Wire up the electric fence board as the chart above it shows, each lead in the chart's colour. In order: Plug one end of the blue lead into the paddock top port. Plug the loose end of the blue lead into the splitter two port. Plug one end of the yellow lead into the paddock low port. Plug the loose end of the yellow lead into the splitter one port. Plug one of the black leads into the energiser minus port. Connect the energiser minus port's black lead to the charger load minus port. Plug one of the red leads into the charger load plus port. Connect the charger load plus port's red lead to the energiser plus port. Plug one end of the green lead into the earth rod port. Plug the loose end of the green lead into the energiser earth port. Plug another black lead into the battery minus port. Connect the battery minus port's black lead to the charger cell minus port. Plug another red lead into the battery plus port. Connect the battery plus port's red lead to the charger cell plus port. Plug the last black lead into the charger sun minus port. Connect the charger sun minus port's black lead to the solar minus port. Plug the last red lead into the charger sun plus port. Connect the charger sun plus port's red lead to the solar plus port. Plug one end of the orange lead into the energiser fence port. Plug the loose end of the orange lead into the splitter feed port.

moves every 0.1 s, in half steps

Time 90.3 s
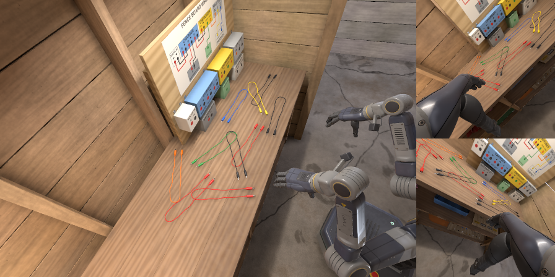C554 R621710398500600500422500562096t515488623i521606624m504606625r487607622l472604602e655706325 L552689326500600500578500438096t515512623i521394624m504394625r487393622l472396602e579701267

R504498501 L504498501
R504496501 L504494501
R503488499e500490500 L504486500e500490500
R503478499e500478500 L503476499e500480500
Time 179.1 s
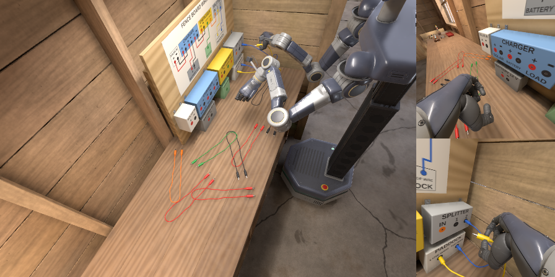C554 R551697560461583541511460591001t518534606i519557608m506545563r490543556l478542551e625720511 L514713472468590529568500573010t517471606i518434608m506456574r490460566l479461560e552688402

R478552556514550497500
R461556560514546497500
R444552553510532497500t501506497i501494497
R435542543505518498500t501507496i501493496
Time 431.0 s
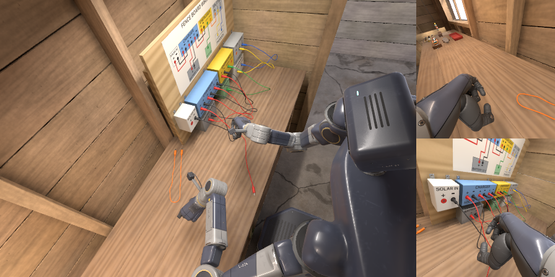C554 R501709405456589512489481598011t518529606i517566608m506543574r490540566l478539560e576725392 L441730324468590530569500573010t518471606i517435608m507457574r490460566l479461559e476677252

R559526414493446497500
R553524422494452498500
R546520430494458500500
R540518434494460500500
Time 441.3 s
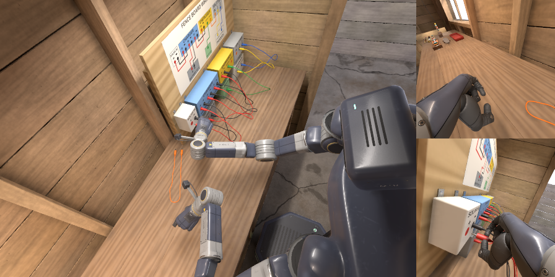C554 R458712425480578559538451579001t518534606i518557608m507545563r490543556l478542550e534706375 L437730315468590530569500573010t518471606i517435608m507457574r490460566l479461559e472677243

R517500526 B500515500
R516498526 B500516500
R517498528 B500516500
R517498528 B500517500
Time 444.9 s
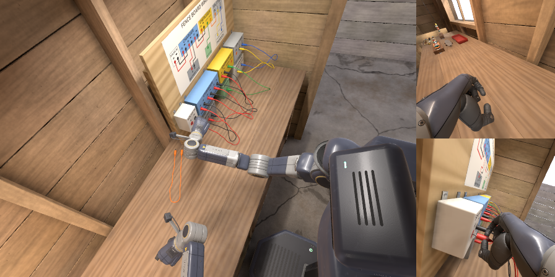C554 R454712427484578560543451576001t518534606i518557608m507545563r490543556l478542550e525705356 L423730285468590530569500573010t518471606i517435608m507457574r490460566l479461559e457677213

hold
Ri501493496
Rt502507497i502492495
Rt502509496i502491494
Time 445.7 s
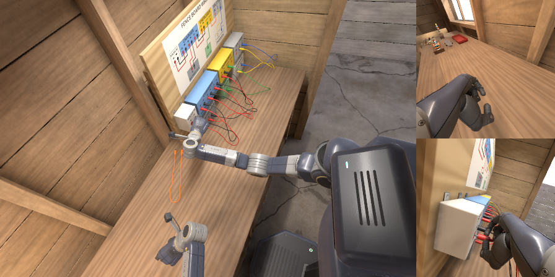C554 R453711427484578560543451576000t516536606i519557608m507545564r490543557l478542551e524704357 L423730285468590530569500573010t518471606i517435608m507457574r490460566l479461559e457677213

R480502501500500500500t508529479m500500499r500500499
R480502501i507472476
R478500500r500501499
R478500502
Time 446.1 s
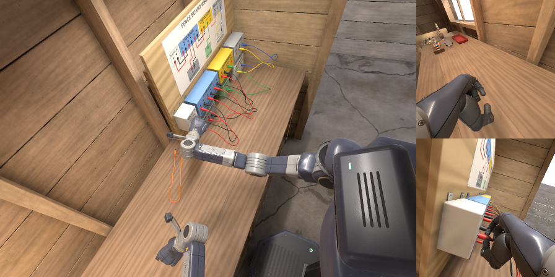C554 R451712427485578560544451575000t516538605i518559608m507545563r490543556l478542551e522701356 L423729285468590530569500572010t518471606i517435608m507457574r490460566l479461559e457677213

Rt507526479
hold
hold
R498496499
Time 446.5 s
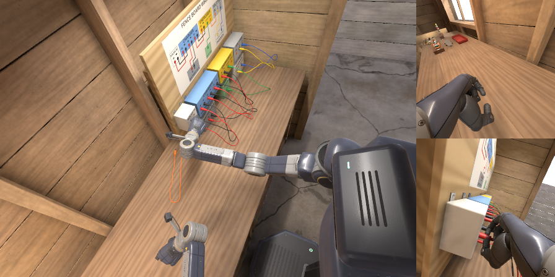C554 R451712428485579560544451575000t516539605i518559608m507545563r490543556l478542551e521700356 L423730286468590530569500572010t518471606i517435608m507457574r490460566l479461559e457677213

R508496501
R513494501
R514494497
R514494497
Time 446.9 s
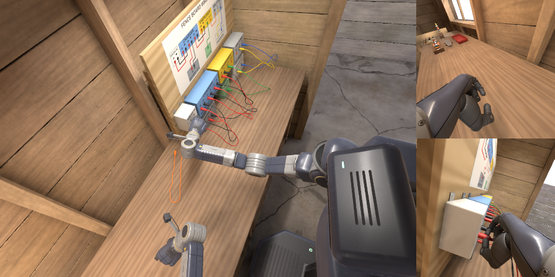C554 R451712427484579560543451576000t517538606i518559608m507545563r490543556l478542551e523703357 L422730285468590530569500573010t518471606i517435608m507457574r490460566l479461559e457677213

R512494498
hold
hold
R505496498500500500500 B500500500
hold
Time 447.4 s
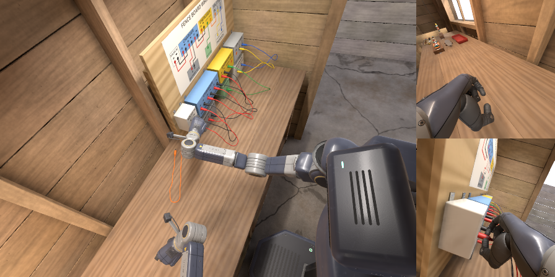C554 R451712427484579560542451576000t518538606i518559608m507545563r490543556l478542551e523703357 L422730285468590530569500573010t518471606i517435608m507457574r490460566l479461559e457677213

hold
hold
R503498499500500500500
hold
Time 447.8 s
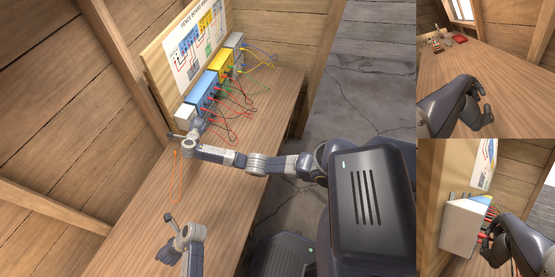C554 R451712427485579559542451576000t518538606i518559608m507545563r490543556l478542551e523703357 L422730285468590530569500573010t518471606i517435608m507457574r490460566l479461559e457677213

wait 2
Rt504526480i507472478
Rt501514491i503484491
Rt500499500i500499500
Rt500498500i499501500
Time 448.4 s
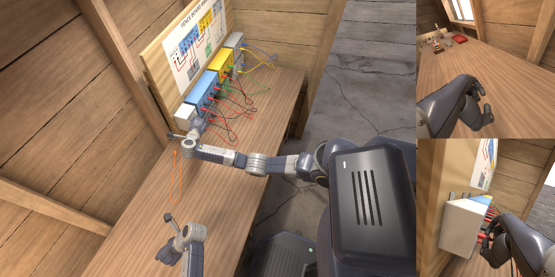C554 R451712428484579559542451576000t517537606i519559609m507545563r490543556l478542551e523703357 L423730285468590530569500573010t518471606i517435608m507457574r490460566l479461559e457677213

Rt501497500i499503500
Rt501497499i500504499
Rt500492501i499506499m500499503r500498502l500499502
Rt500494501m500499507r500497504
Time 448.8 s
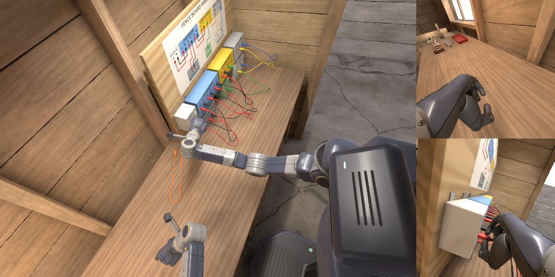C554 R451712427484579559542451576006t518533606i518564608m507544563r490543556l478542552e523703357 L423730285468590530569500573010t518471606i517435608m507457574r490460566l479461559e457677213

Ri500502500m500498507r500498507l501498505
Rt500499500m500500506l501499504
Ri500499500m500500505r500500503l500500503
R505494498r500500502l500500502
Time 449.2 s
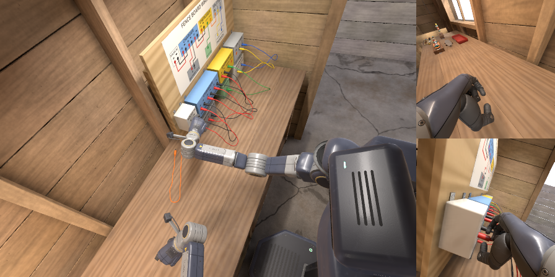C554 R451712427484579559542451576011t518529607i518566608m507543572r490541563l478540556e523703357 L423730285468590530569500573010t518471606i517435608m507457574r490460566l479461559e457677213

R509486495499502502500r500500502
R513476490r500500502l501500502
R515470484500498500500r500500502
R517472474496492499500m500500501l501500501
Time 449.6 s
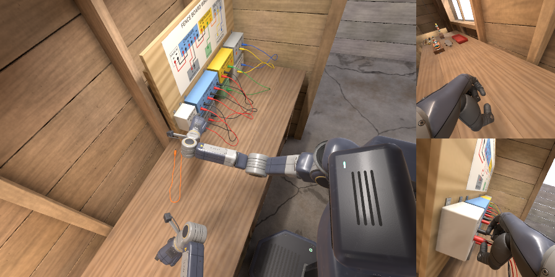C554 R453707425484579559542451576011t518528607i517565608m507543573r490541565l478540559e524704356 L422730285468590530569500573010t518471606i517435608m507457574r490460566l479461559e457677213

R518476460492484499500l500499501
R509492441486472498500
R494514424478460495500
R482526417475454492500
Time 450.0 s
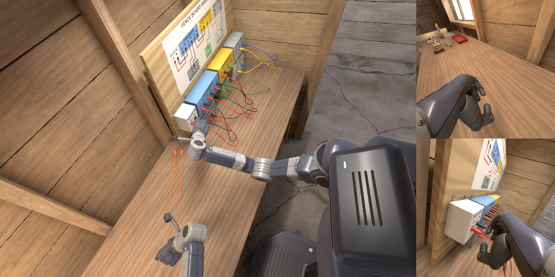C554 R454707413475585546525460588011t518528607i517565608m507543574r490541566l478539560e529711353 L423730285468590530569500573010t518471606i517435608m507457574r490460566l479461559e457677213

R477530417476452490500
R475534417477452488500l501500500
R475534419480450485500
R474532420481450484500
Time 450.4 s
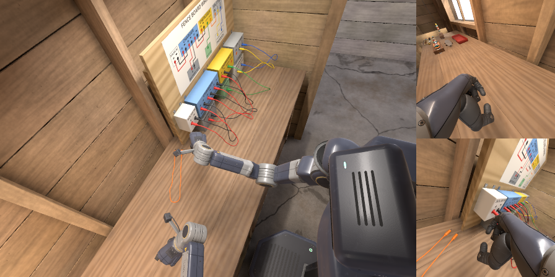C554 R448714394471593521487475596011t518528607i517565608m507543574r490541566l479539560e533716349 L423730285468590530569500573010t518471606i517435608m507457574r490460566l479461559e457677213

R474532420481452482500
R474530420484452481500e495496502
R474530420487450480500
R473530422489450478500
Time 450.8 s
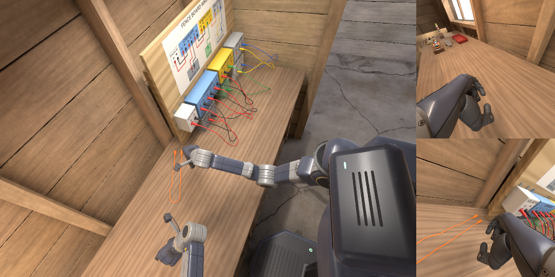C554 R442722376482598500450491586011t518528607i517565608m507543574r490541566l479539560e532715349 L423730285468590530569500573010t518471606i517435608m507457574r490460566l479461559e457677213

R472532420490450477500
R474532420492450477500
R474532420496450477500
R477534428497456480500
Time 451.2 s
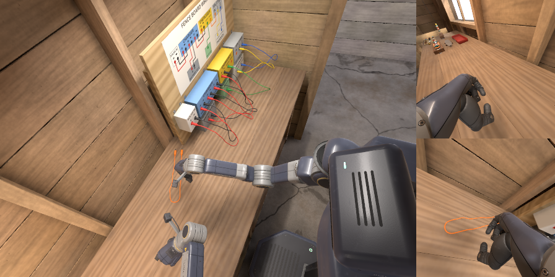C554 R437729358502600492422506562011t518528607i517565608m507543574r490541566l479539560e527712347 L422730285468590530569500573010t518471606i517435608m507457574r490460566l479461559e457677213

R480536438499462482500
R489536459501472487500
R497536481500486494500
R501526496
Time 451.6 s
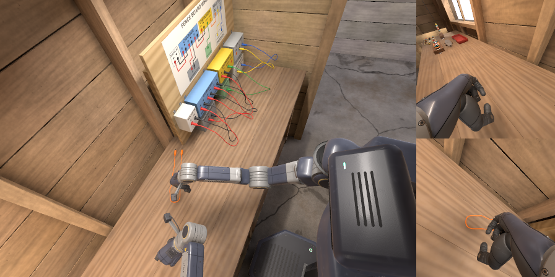C554 R434737348514599494411515544011t518528607i517565608m507543574r490541566l479539560e524710345 L422730285468590530569500573010t518471606i517435608m507457574r490460566l479461559e457677213

R504512501
R504502501499500502500
hold
R502498501
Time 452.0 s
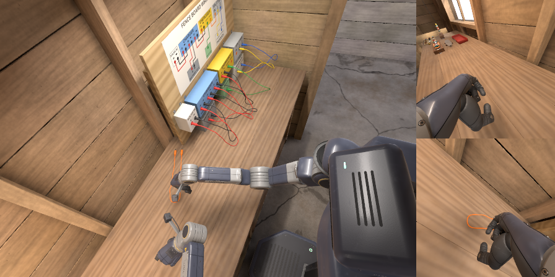C554 R434739348513599493411515544011t518528607i517565608m507543574r490541566l479539560e525711345 L423730285468590530569500573010t518471606i517435608m507457574r490460566l479461559e457677213

Rt505503501i500504502m499500502
Rt527516501i499521509m499501517r500497507l500500502
Rt543534494i501548507m497533547r498509535l499501517
Rt542550480i507563493m498586541r494553553l491524541
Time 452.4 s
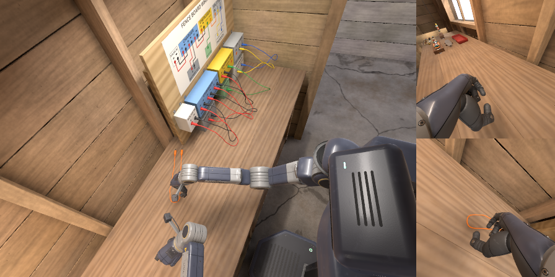C554 R434739348513599493411515544013t553550607i517600618m504556610r490541589l479538570e525711345 L422730285468590530569500573010t518471606i517435608m507457574r490460566l479461559e457677213

Rt519555469i510555480m499605509r493597529l483567535
Rt496546469m501578481r493594496l480579508
Rt491526481i504509493m501524487r499547485l488556488
Rt496509493i501498502m500501498r501512491l497519489
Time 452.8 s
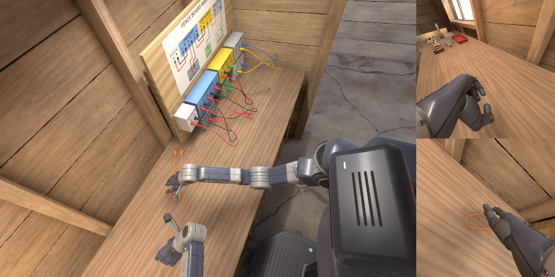C554 R434739348513599493411515544027t561602574i526641599m504647608r482637605l460617591e525711345 L422730285468590530569500573010t518471606i517435608m507457574r490460566l479461559e457677213

Rt498497505i502491509m500474515r502489508l500504496
Rt492488515i502480516m500421510r504443515l503476513
Rt482482518i502477516m501399471r506405486l513434505
Rt477483514i502483511m501424444r506417447l518422473
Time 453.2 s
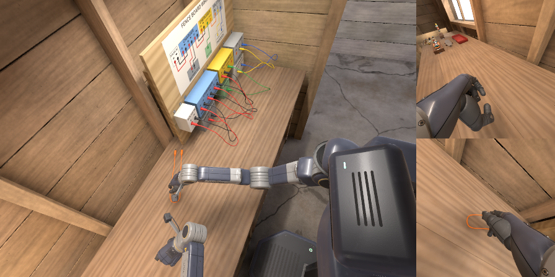C554 R434739348513599493411515544000t548588591i528619617m505551604r488558609l470571603e525711345 L422730285468590530569500573010t518471606i517435608m507457574r490460566l479461559e457677213

Rt481488507i501490505r503458441l512446455
Rt490494502i500493504m500496479l507484460
Rt496497500m500500493
Rt499497500m500501495r500501497l501502494
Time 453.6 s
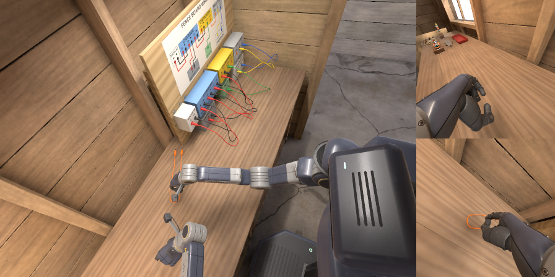C554 R434739348513599493411515544000t533580594i529611621m505539567r490537560l478537556e525711345 L422730285468590530569500573010t518471606i517435608m507457574r490460566l479461559e457677213

R502512501i500498500l501501498
R504532501l500500498
R504544501l500500499
R502548501
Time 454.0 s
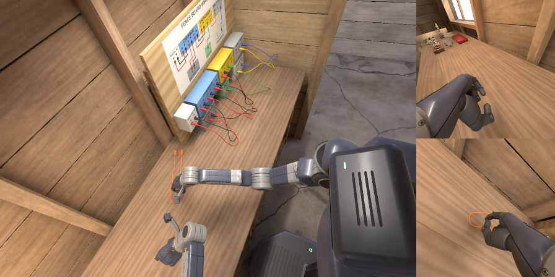C554 R434746349513599493411515544000t533578594i529609621m505540564r490538559l478537554e526712345 L422730285468590530569500573010t518471606i517435608m507457574r490460566l479461559e457677213

R502544501
R502534501
R502522501
R504514500
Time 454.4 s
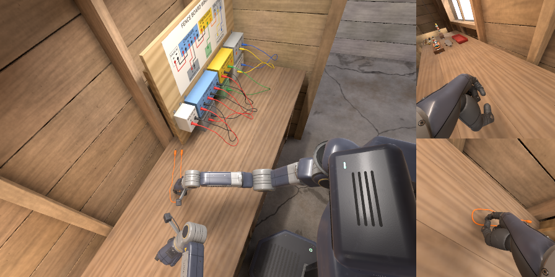C554 R434753349513599493411515544000t533578594i529609621m505540564r490538559l478538554e528714344 L422730285468590530569500573010t518471606i517435608m507457574r490460566l479461559e457677213

R510508496
R518504492
R530500484
R544500477
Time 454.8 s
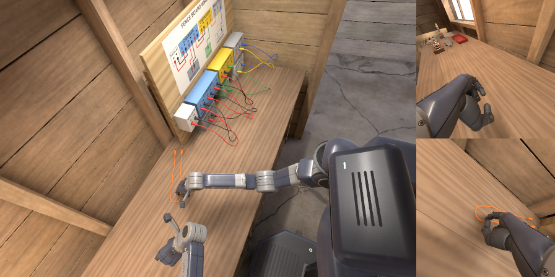C554 R439754346513599493411514544000t533578594i529610621m505540564r490538559l478538554e531717343 L422730285468590530569500573010t518471606i517435608m507457574r490460566l479461559e457677213

R558500469501498498500
R569498463
R576500462
R578500462
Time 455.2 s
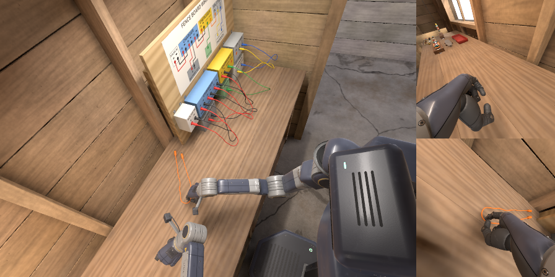C554 R453754338513599494411515543000t533578594i529610621m505540564r490538559l478538554e542724340 L423730285468590530569500573010t518471606i517435608m507457574r490460566l479461559e457677213

R579500465
R580500468
R580500472
R581500476i500499501
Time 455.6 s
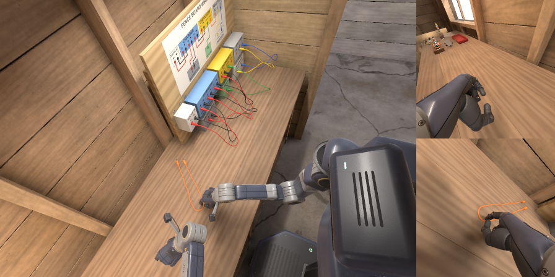C554 R471754332513599494411515543000t533578594i529610621m505540564r490538559l478538554e557730335 L423730285468590530569500573010t518471606i517435608m507457574r490460566l479461559e457677213

R583500482
R585500487
R586500496
R585500502
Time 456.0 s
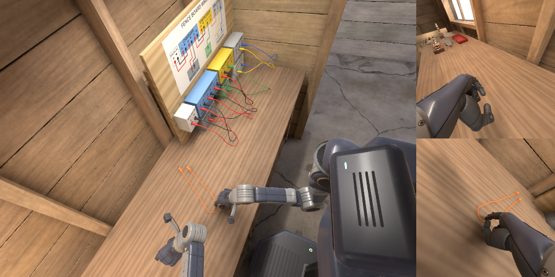C554 R489754330513599494411515543000t533578594i529610621m505540564r490538559l478538554e574732328 L423730285468590530569500573010t518471606i517435608m507457574r490460566l479461559e457677213

R584500510
R582500520i499499500
R580502530
R578502538e564476442
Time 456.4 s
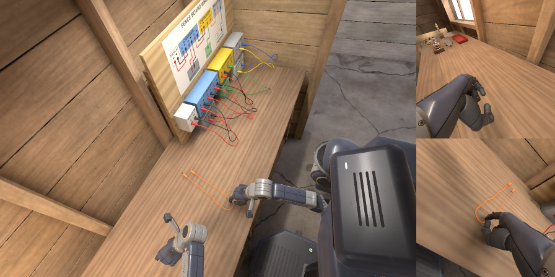C554 R506754335513599494411515543000t533578594i529610621m505540564r490538559l478538554e592730317 L423730285468590530569500573010t518471606i517435608m507457574r490460566l479461559e457677213

R573500544
R568500551
R564500556
R560500559
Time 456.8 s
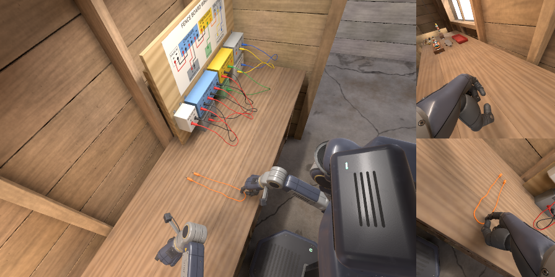C554 R520754346514599493411515543000t533578594i528610621m505540564r490538559l478538554e601725306 L423730285468590530569500573010t518471606i517435608m507457574r490460566l479461559e457677213

R556500564
R553500567
R550500568
R550500570i500499501
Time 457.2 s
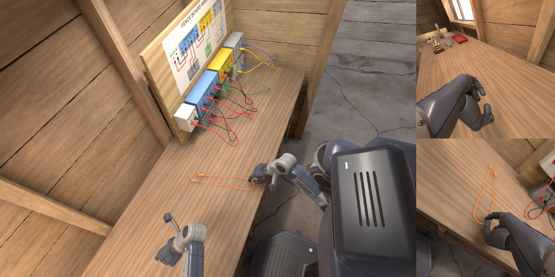C554 R531754361513599493411515543000t533578594i528610621m505540564r490538559l478538554e598724302 L423730285468590530569500573010t518471606i517435608m507457574r490460566l479461559e457677213

R547500571
R544500572
R544500574
R541500575i500501500
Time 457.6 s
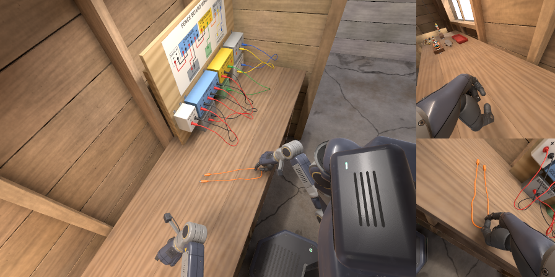C554 R540754377513599493411515543000t533578594i529610622m505540564r490538559l478538554e588729307 L423730285468590530569500573010t518471606i517435608m507457574r490460566l479461559e457677213

R541500575i500501499
R541500575i500499500
R539500574i500499500
R539500574
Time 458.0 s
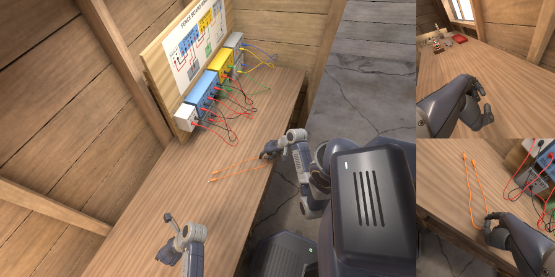C554 R549754394513599493411515543000t533578594i529610621m505540564r490538559l478538554e575732319 L423730285468590530569500573010t518471606i517435608m507457574r490460566l479461559e457677213

R542500573
R542500573
R541500575i499499500
R541500575
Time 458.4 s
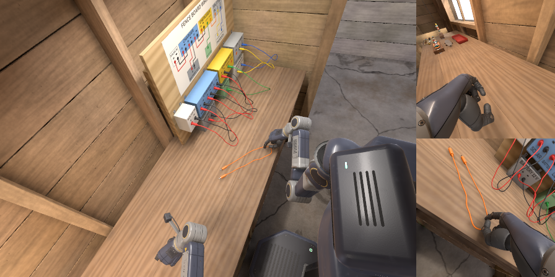C554 R557754410513599493411515543000t533578594i529610621m505540564r490538559l478538554e564731336 L423730285468590530569500573010t518471606i517435608m507457574r490460566l479461559e457677213

R530500553
R514500523
hold
Ri499499500
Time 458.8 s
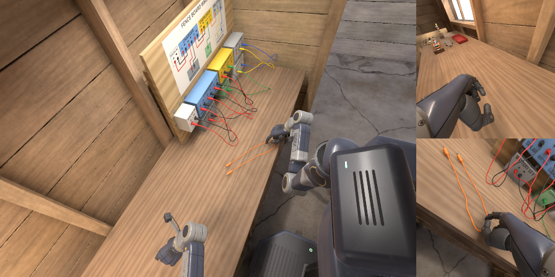C554 R560754415513599493411515543000t533578594i529610621m505540564r490538559l478538554e562729343 L423730285468590530569500573010t518471606i517435608m507457574r490460566l479461559e457677213

hold
hold
Ri499498501
R501502498i499499501
Ri499498501
R501502498i500499501
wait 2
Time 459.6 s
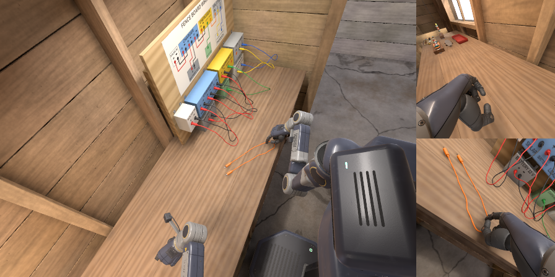C554 R559754415513599494411515543000t533578594i528609622m505540564r490538559l478538554e562729343 L423730285468590530569500573010t518471606i517435608m507457574r490460566l479461559e457677213

R518502531
R534502561i501500500
R540502577
R540502577i499500500
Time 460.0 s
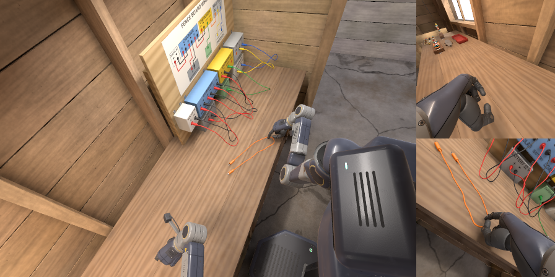C554 R565754426513599493411515543000t533578594i530610621m505540564r490538559l478538554e561725354 L422730285468590530569500573010t518471606i517435608m507457574r490460566l479461559e457677213

R541500575
R541500575501502498500i498499500
R539500574
R538500571i498498500
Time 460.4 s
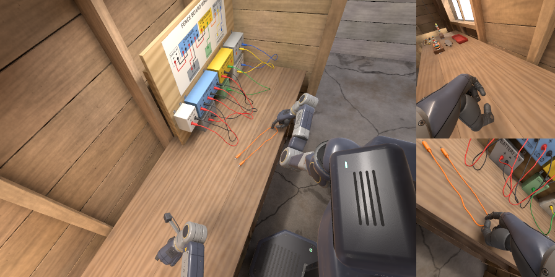C554 R573754442513599493411515543000t533578594i530611621m505540564r490538559l478538554e564717370 L423730285468590530569500573010t518471606i517435608m507457574r490460566l479461559e457677213

R531500558i498498501
R521500539i498498501
R505496504i498498501
R492490477
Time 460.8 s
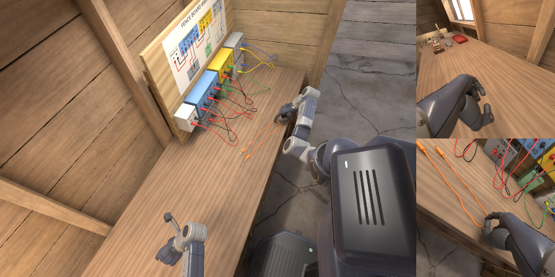C554 R577754451513599493411515543000t533578594i528610621m505540564r490538559l478538554e568711377 L423730286468590530569500573010t518471606i517435608m507457574r490460566l479461559e457677213

R487468478
R494446489i501500500
R500430496i502501500
R501422498
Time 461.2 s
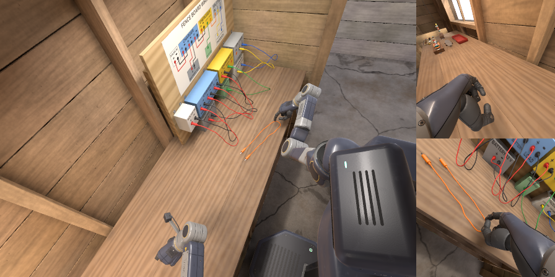C554 R576744448514599494411515544000t533578594i528609622m505540564r490538559l478538554e566711377 L423730285468590530569500573010t518471606i517435608m507457574r490460566l479461559e457677213

R501414498
R501414498
R501444496
hold
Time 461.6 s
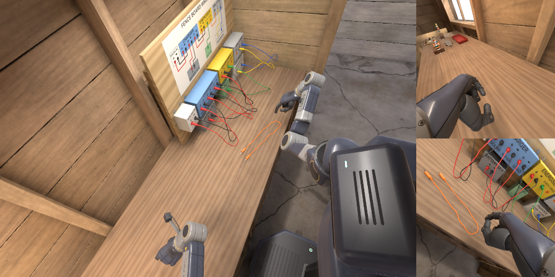C554 R576728448514599494411515544000t533578594i529610622m505540564r490538559l478538554e566706382 L423730286468590530569500573010t518471606i517435608m507457574r490460566l479461559e457677213

hold
hold
Rt500499502i499500500
R501498498t498485515i495499501m500500501
Rt493454531i491498502m501501505r500500502l501500501
